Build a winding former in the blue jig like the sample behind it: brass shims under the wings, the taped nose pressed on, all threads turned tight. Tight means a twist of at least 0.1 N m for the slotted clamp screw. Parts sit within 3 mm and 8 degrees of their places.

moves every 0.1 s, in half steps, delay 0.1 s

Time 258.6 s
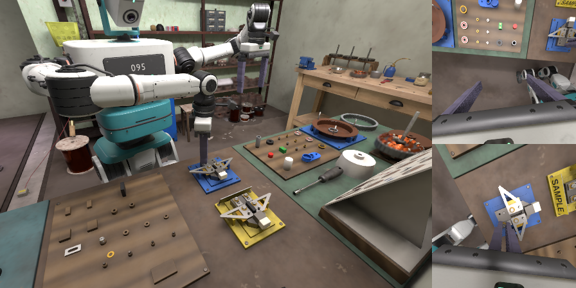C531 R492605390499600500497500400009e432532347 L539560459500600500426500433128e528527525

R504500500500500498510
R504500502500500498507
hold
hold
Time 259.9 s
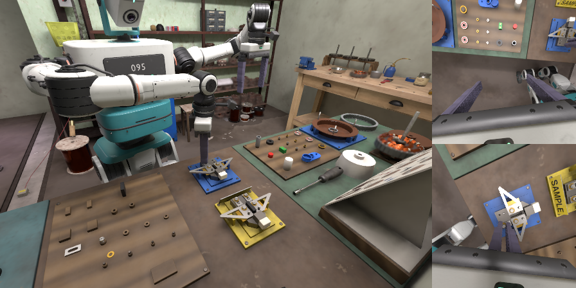C531 R493605390500600500497500400010e432532347 L539560459500600500426500433128e528527525

R500498500500566500500
R500496500500528500500
hold
hold
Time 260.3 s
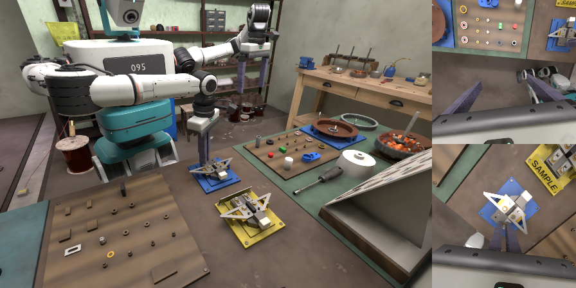C531 R493605390500600500457500410009e432532347 L539560459500600500426500433128e528527525

R500498502
R500502502500508500500
R500502500500546500500
R500502500500588500500
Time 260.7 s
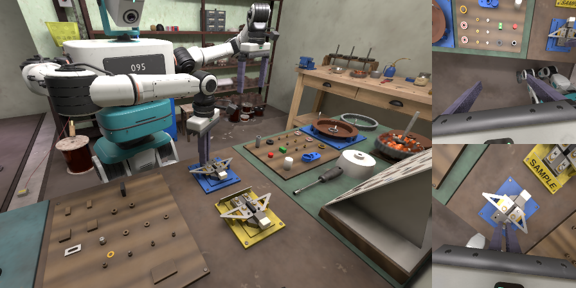C531 R493605390500600500451500413009e432532347 L539560459500600500426500433128e528527525

R500502502500606500500
R500502502500610500500
R500502502502610498500
R500502502502610498500
